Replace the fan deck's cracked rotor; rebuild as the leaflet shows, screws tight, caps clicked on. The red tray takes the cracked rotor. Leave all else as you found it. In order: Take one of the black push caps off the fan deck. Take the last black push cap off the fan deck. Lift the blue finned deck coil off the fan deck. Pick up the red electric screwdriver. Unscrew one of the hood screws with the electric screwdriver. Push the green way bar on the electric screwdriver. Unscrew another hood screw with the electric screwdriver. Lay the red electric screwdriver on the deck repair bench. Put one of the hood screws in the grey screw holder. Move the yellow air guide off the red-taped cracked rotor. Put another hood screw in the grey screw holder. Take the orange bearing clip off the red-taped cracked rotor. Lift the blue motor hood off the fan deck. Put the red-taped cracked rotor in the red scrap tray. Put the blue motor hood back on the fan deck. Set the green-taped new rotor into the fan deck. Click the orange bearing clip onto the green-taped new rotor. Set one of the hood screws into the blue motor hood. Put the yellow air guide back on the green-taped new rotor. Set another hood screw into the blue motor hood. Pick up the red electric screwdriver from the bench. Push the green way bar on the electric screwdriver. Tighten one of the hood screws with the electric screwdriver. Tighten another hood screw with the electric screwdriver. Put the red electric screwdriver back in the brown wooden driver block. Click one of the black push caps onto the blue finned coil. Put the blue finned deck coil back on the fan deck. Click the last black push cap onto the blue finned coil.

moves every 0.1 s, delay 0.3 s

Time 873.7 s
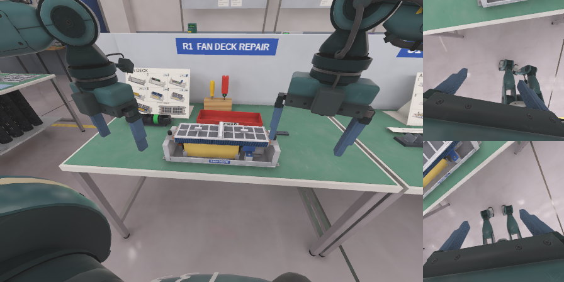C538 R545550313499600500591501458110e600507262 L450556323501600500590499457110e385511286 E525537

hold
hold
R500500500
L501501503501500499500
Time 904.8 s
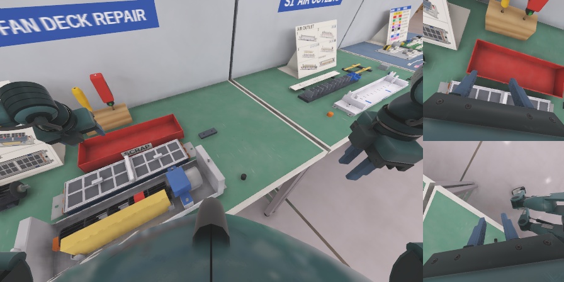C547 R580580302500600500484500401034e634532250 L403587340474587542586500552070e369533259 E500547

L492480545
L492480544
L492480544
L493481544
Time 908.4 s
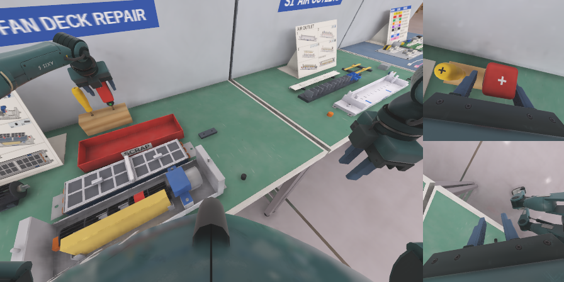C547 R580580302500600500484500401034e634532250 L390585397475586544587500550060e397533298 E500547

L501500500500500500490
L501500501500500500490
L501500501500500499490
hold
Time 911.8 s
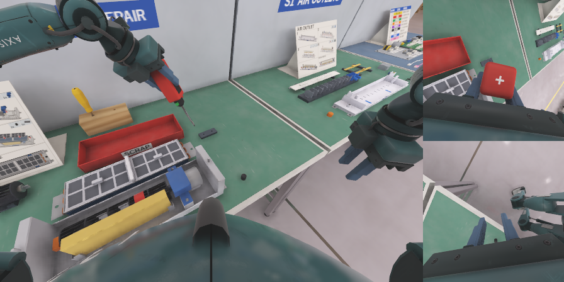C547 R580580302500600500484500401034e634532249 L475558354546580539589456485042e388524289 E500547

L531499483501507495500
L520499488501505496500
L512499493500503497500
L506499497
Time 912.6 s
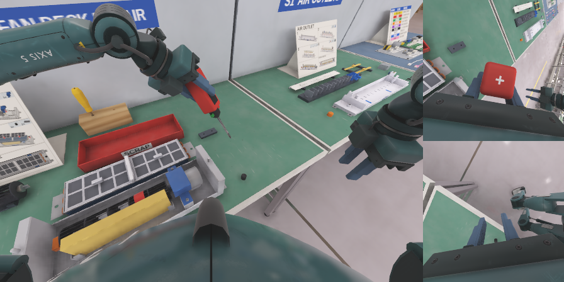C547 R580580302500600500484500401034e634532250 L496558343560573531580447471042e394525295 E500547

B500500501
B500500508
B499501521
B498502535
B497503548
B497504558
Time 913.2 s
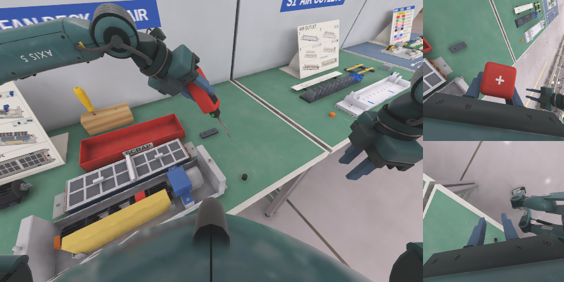C547 R580580302500600500484500401034e633532249 L496558343560573531580447471042e394525295 E500547

B497504566
B496504571
B496503572
B496503571
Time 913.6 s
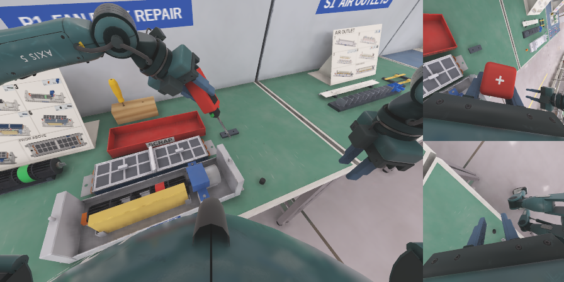C547 R580580302500600500484500401034e634532250 L496558343560573531580447471042e394525295 E500547

B497503565
B497503558
B498503548
B498502535
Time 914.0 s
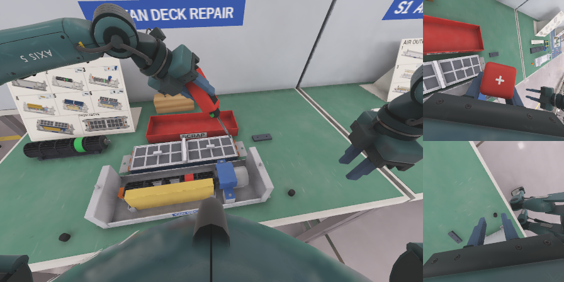C547 R580580302500600500484500401034e634532250 L496558343560573531580447471042e394525295 E500547

B499501521
hold
hold
R498500502501498501473 L503500498 B500500500
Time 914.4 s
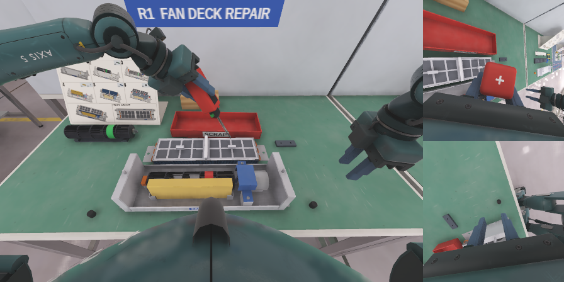C547 R580580302500600500484500401034e634532249 L496557343560573531580447471042e394525295 E500547

R494499505503494502500 L507502496
R488498511505489503500 L514504493
R483497516508485504500 L521507489
R478496520510480506500 L527510486500501500500
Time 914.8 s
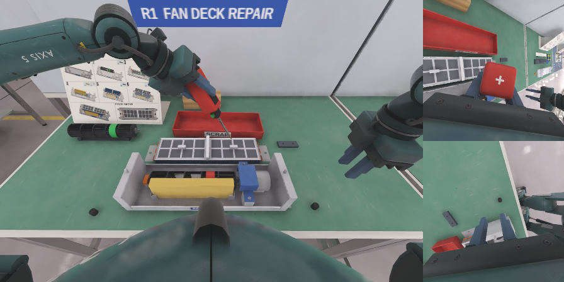C547 R578579304498600503490502401015e634532250 L498558342560573532580447471042e395525295 E500547

R474495523512476507500 L530510484
R472495525513475507500 L528509485
R471494525513474508500 L524508488
R471494524513474508500 L516505492
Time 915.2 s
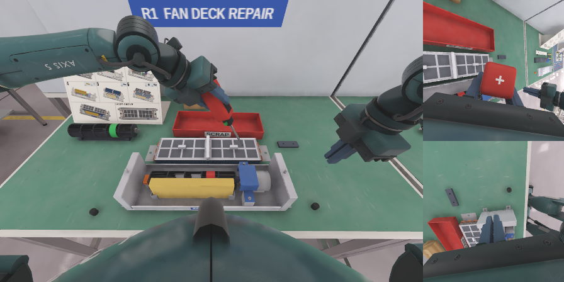C547 R569578311488598514516516403004e633531254 L508562337560573531580447471042e402525300 E500547

R471494524513474508500 L509502495
R471494524513474508500 L503500497
R471494523513474508500e494496515 L501500499
R471494522513475507500
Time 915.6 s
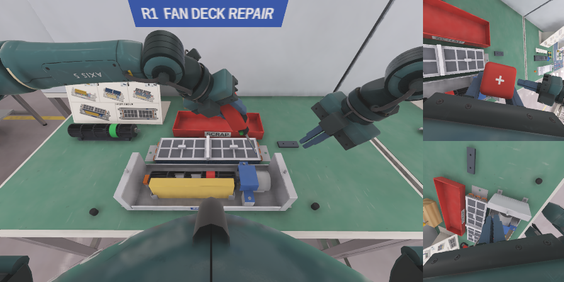C547 R555575323467591524552539424004e631530260 L516565333561573531579447470042e408525304 E500547

R472494521513476507500
R476495518511478507500
R481495515509482506500
R487496510507488504500
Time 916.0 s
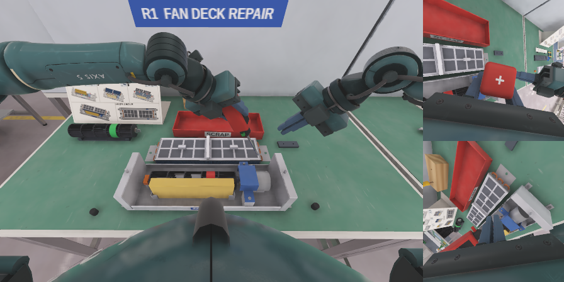C547 R544573332450583525568556453004e628529268 L516565333561573531579447470042e408525304 E500547

R491498505504493502500
R496499502502497501500
hold
R500500500500500500500
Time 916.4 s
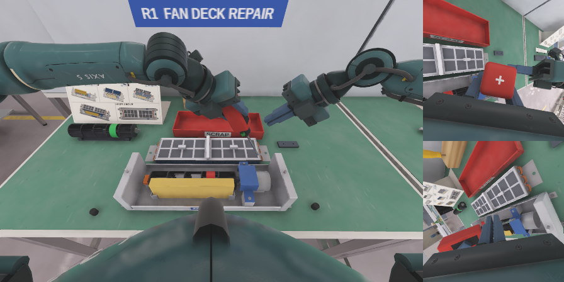C547 R537571336440577522572564473004e625530273 L516565333561573531579447470042e408525304 E500547

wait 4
R497501501
R493503503
R486506506
R480507507
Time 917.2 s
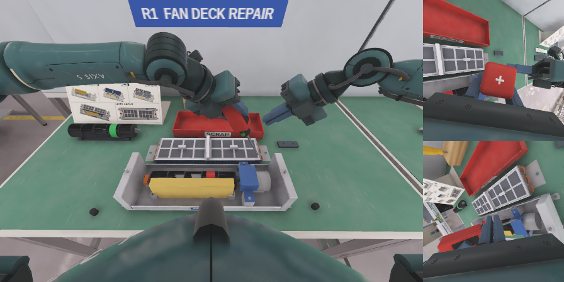C547 R536571337439577522572564474004e625530273 L516565333561573531579447470042e408525304 E500547

R477508506
R478507505e486494518
R484505498499500500500e491495511
R490501491
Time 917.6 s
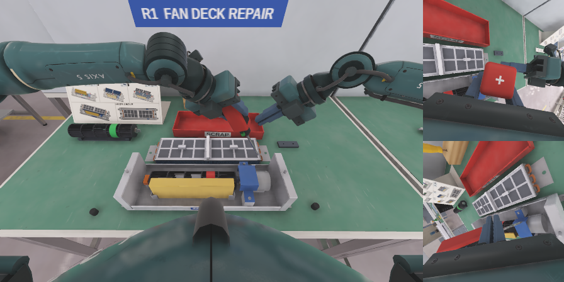C547 R529574339439577522572564474004e621530280 L516565333560573531579447470042e408525304 E500547

R495500490
R496500491 L500499500500500500500
hold
R500500499
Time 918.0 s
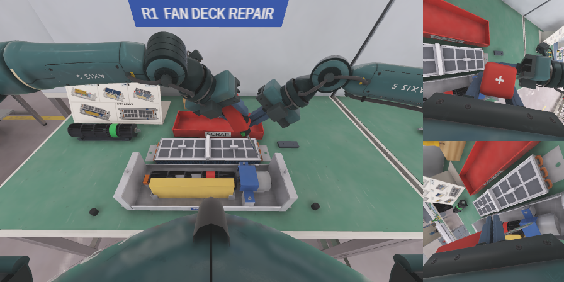C547 R524576337440577521572564473003e619529283 L516565332560573531579447470042e408525304 E500547

R502499504
R505499508
R510497506
R517493500
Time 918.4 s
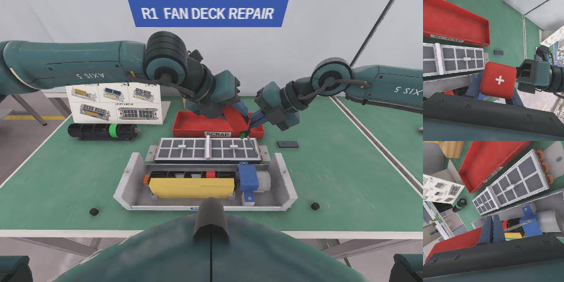C547 R523576336439577521572564473004e619529283 L516565332560573531579447470042e408525304 E500547

R524490493
R528489491
R522491493
R513494495
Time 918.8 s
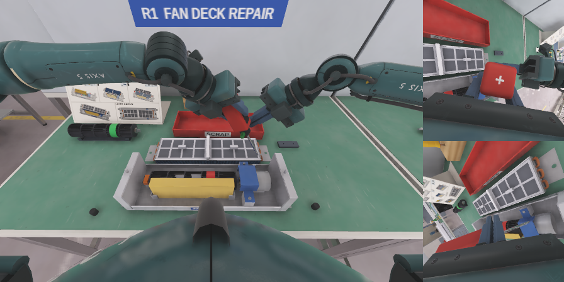C547 R529574338439577521572564473004e622530278 L516565333560573531579447470042e408525304 E500547

L499499500
R502500499
hold
R500500500
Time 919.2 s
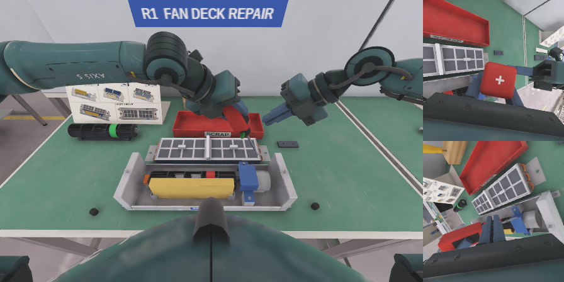C547 R537570335439577521572564473004e626530272 L516565333560573531580447470042e408525304 E500547

R500500500 L500498499
R502500498499503499500 L500495498501502500500
R506501496498506498500 L501492496501504501500
R512502492495510497500 L503491489503508503500
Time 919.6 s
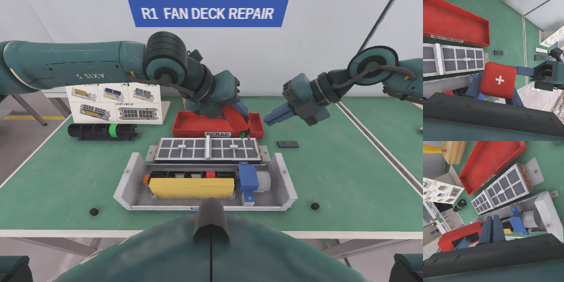C547 R537570335440577521572564473004e626530272 L516565332560573531579447470042e408525304 E500547

R517504488492515496500 L506492482506513505500e505489500
R522505485490520494500 L509494476509518507500
R526506482489524493500 L510496472511522508500
R528507480488526493500 L510498469511524509500
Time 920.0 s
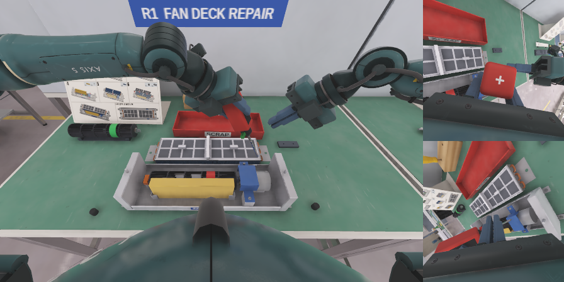C547 R542571332447581524570558458004e628530268 L518562328561575527577452458042e409522304 E500547

R528507479487526493500 L510499468511524509500
R528506478487526492500 L510501469511524509500
R528506478487526492500e504498488 L509502470511525509500
R529506478487526493500e503498488 L509503470511525509500
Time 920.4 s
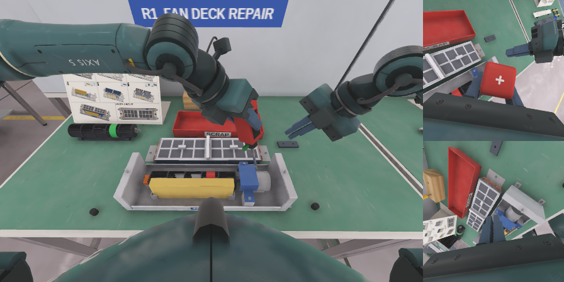C547 R554574323465590525552541425004e631530261 L522561315558579518562471427042e414518305 E500547

R528506478487526493500 L508504471510523508500
R528506477487526492500 L507507475509519507500
R527506478487525492500 L506509480507515506500e516493502
R523505480489521494500 L504509488504510504500
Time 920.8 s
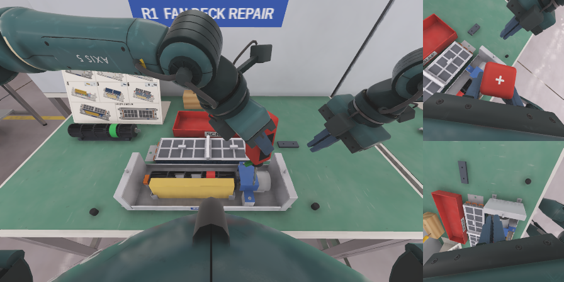C547 R568577313487598515517517403004e632530255 L526563301552585510529493405042e422515307 E500547

R518503484491517495500 L502507494502505502500
R512502489493512496500 L500505498501502500500
R507502494496507497500
R503501497498503499500
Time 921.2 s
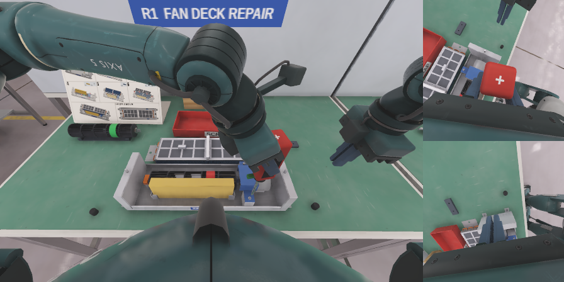C547 R577579305497600503490503401004e633531252 L528566296549587508517500401042e427514308 E500547

R501500499
R500500500500500500500
hold
hold
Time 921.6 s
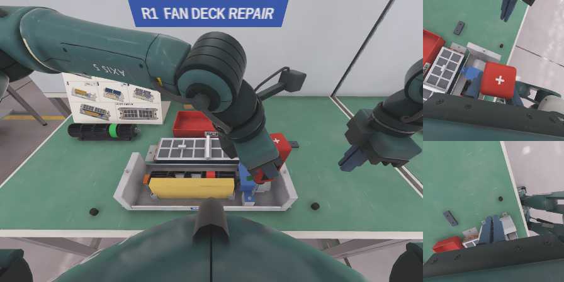C547 R579580304500600499484499401004e633531252 L528567296549587508516500401042e427514308 E500547

L500501501
L500504503
L500508504499500500500
L500510504
L500511502
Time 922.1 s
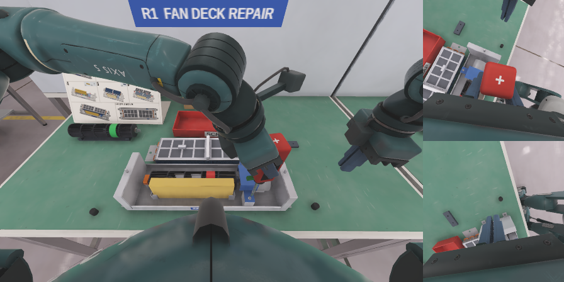C547 R579580304500600500484500401004e633531252 L528568297549587508516500401042e427515308 E500547

L500510500
L500509499
L500508500
L500508501
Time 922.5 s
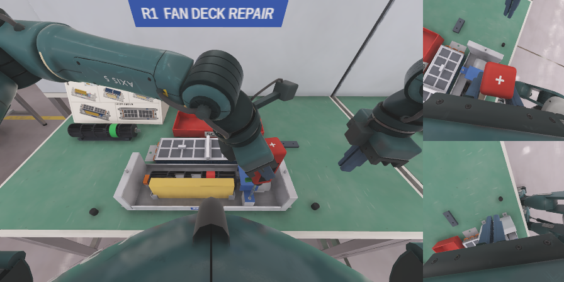C547 R579580304500600500484500401004e633531252 L528572298549587508516499401042e427518309 E500547

hold
hold
hold
hold
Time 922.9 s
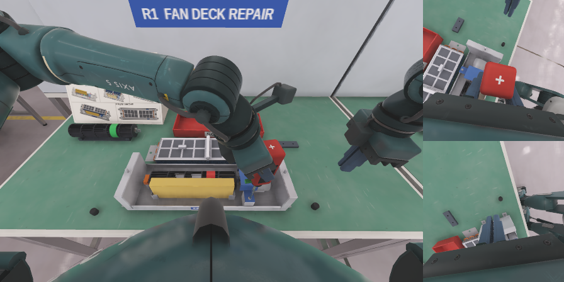C547 R579580304500600500484500401004e633531252 L528573298549587508516499401042e427518309 E500547

hold
hold
hold
hold
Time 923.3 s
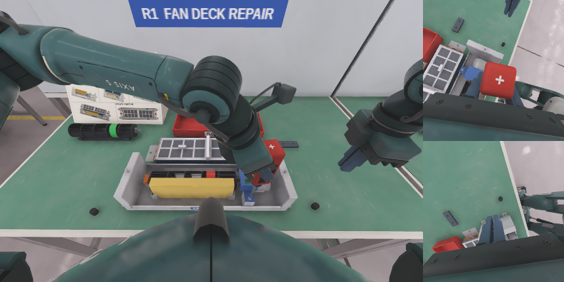C547 R579580304500600500484500401004e633531252 L528573298549587508516499401042e427518309 E500547

hold
hold
hold
L500507500
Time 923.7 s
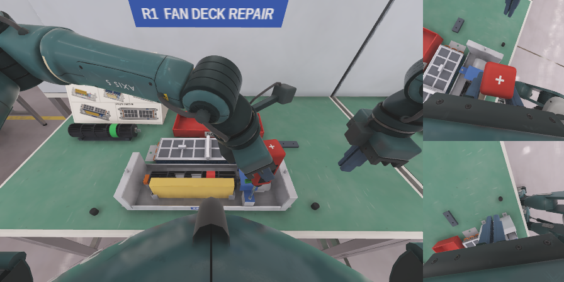C547 R579580304500600500484500401004e633531252 L528573298550587508516500401042e427518309 E500547

L500506501
hold
hold
L500506500
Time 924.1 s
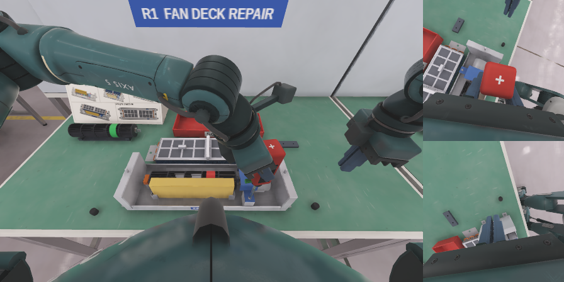C547 R579580304500600500484500401004e633531252 L528572298550586508516500401042e427518309 E500547

hold
hold
hold
hold
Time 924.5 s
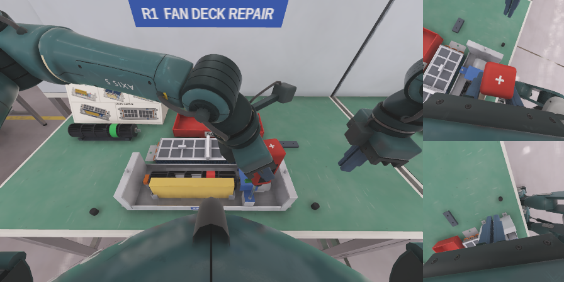C547 R579579304500600500484500401004e633531252 L528572298550586508516500401042e427518309 E500547

hold
hold
L500507501
hold
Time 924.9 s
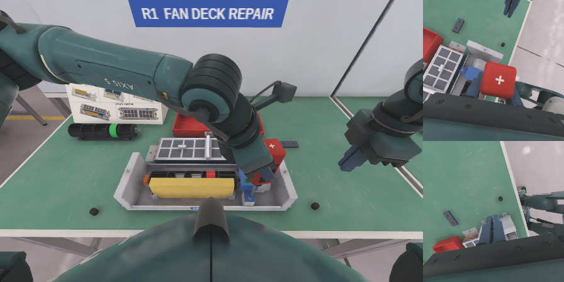C547 R579579304500600500484500401004e633531252 L528572298550586508516500401042e427518309 E500547

hold
hold
L500507500
hold
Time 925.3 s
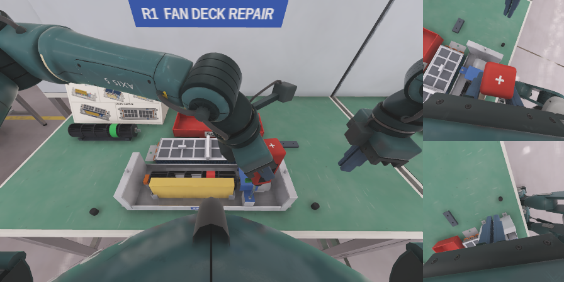C547 R579579304500600500484500401004e633531252 L528572298550586508516499401042e427518309 E500547

hold
hold
hold
hold
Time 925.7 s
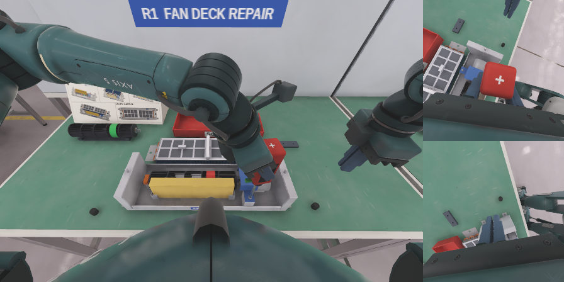C547 R579579304500600500484500401004e633531252 L528572298550586508516500401042e427518309 E500547

hold
hold
L500506501
hold
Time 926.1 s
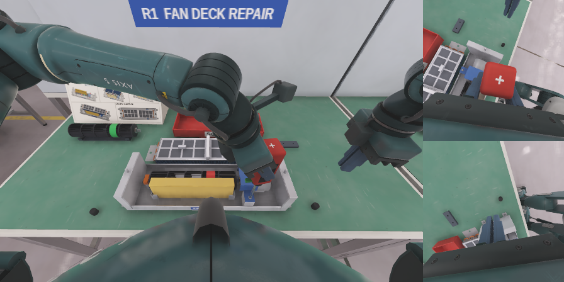C547 R579579304500600500484500401004e633531252 L528572298550586508516500401042e427518309 E500547

hold
L500506500
hold
hold
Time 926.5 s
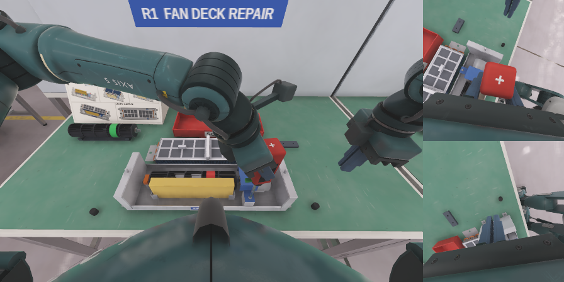C547 R579579304500600500484500401004e633531252 L528572298550586508516499401042e427518309 E500547

L500506500500500501500
hold
hold
hold
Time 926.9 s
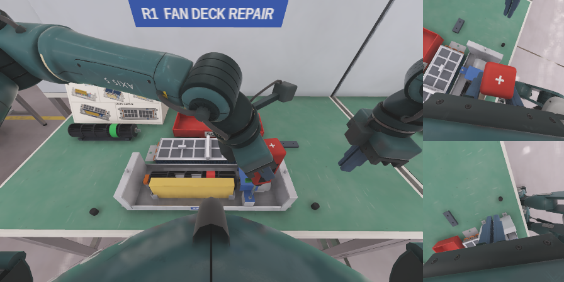C547 R579579304500600500484500401004e633531252 L528572298550587508516500401042e427518309 E500547

hold
hold
L500505501
hold
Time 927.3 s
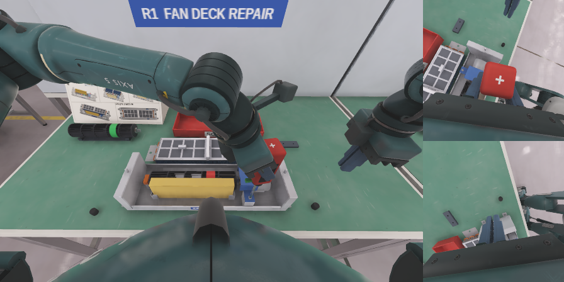C547 R579579304500600500484500401004e633531252 L528572298549587508516500401042e427518309 E500547

hold
hold
hold
hold
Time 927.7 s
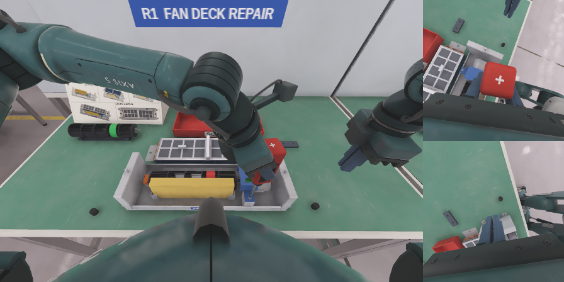C547 R579579304500600500484500401004e633531252 L528572298549587508516499401042e427518309 E500547

hold
hold
hold
L500504500
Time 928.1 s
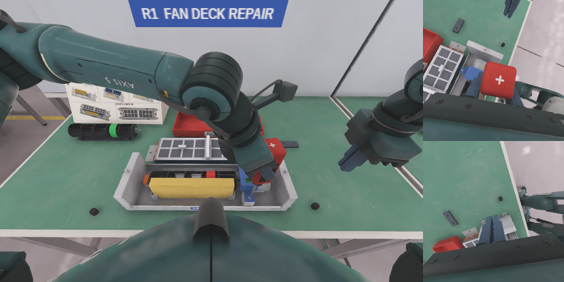C547 R579579304500600500484500401004e633531252 L528572298549587508516499401042e427518309 E500547

hold
hold
hold
hold
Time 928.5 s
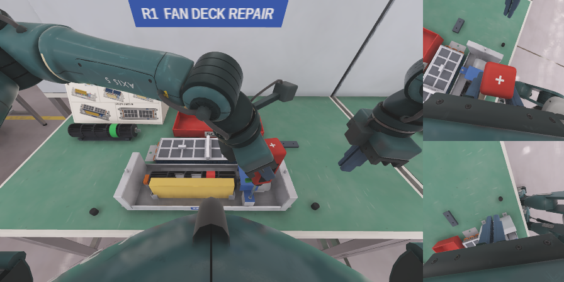C547 R579579304500600500484500401004e633531252 L528572298549587508516499401042e427518309 E500547

hold
hold
hold
hold
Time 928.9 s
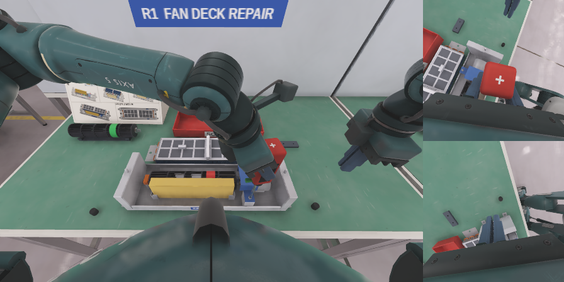C547 R579579304500600500484500401004e633531252 L528572298549587508516500401042e427518309 E500547

hold
hold
hold
hold
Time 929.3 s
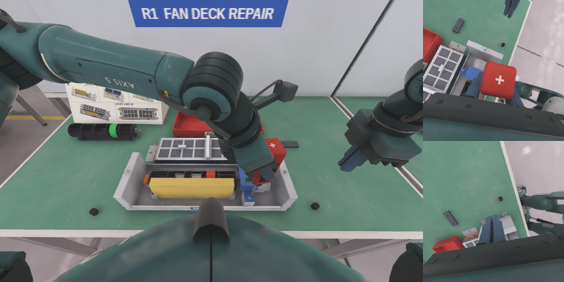C547 R579579304500600500484500401004e633531252 L528572298549587508516500401042e427518309 E500547

hold
hold
hold
L499502500
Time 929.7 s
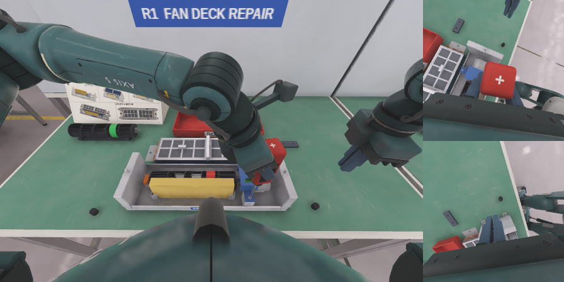C547 R579579304500600500484500401004e633531252 L528572298549587508516500401042e427518309 E500547

L499499500
L500493500
L500485500
L500474501
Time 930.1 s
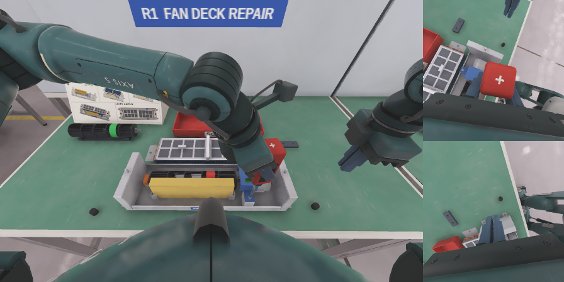C547 R579580304500600500484500401004e633531252 L528572298549587508516500401042e427517309 E500547

L500465504500499500500
L500463512500497500500e498481493
L500466521500495500500
L500479533500493499500
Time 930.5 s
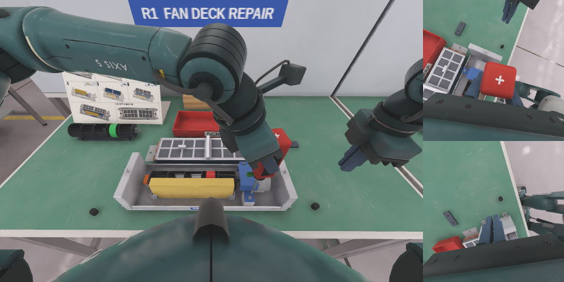C547 R579579304500600500484500401004e633531252 L528562299548587508517499401042e427513308 E500547

R500500500 L500496542500491499500
L500510545500491500500
L500519542501491500500
L500524529501493500500
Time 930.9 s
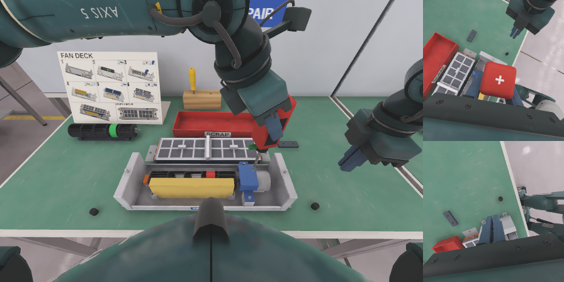C547 R579579304500600500484500401004e633531252 L528553312548587513527499404042e426510306 E500547

L500524517500496500500
L500519508
L500512502
L500505499
